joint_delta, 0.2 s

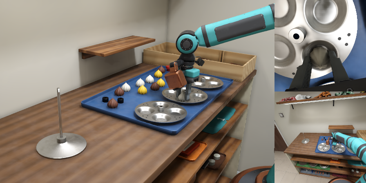R joints -30 -9 121 0 69 -61, 472 240 33, 0 0 -100, -100 -2 0, 33. Camera -189 1239 492, 63 -69 -35, -73 -69 3

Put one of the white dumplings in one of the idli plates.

R501499501502497498517
